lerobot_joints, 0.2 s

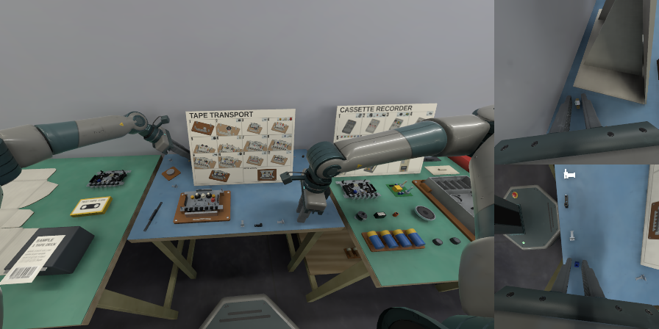R joints 97 48 -110 139 -98 77 13, 410 -213 32, -1 0 -100, 98 -21 -1, 25. L joints 91 44 -107 77 -60 47 -48, 753 228 36, 22 -53 -82, -92 -38 0, 23. Torso joints 630. Base. Camera 137 -6 558, 71 -5 -70, -7 -100 0
{"right_j1.pos": 97.3, "right_j2.pos": 48.4, "right_j3.pos": -109.9, "right_j4.pos": 138.7, "right_j5.pos": -97.6, "right_j6.pos": 77.0, "right_j7.pos": 12.6, "right_grip.pos": 20, "left_j1.pos": 90.7, "left_j2.pos": 43.8, "left_j3.pos": -106.7, "left_j4.pos": 77.5, "left_j5.pos": -60.1, "left_j6.pos": 47.1, "left_j7.pos": -47.7, "left_grip.pos": 18, "t1.pos": 629.7, "forward.pos": 0.0, "left.pos": 0.0, "turn_left.pos": 0.0}

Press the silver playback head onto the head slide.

{"right_j1.pos": 97.3, "right_j2.pos": 48.3, "right_j3.pos": -109.9, "right_j4.pos": 138.7, "right_j5.pos": -97.5, "right_j6.pos": 77.0, "right_j7.pos": 12.6, "right_grip.pos": 20, "left_j1.pos": 89.6, "left_j2.pos": 43.6, "left_j3.pos": -106.7, "left_j4.pos": 77.1, "left_j5.pos": -60.4, "left_j6.pos": 46.2, "left_j7.pos": -47.7, "left_grip.pos": 14, "t1.pos": 629.6, "forward.pos": -0.1, "left.pos": 0.0, "turn_left.pos": 0.0}
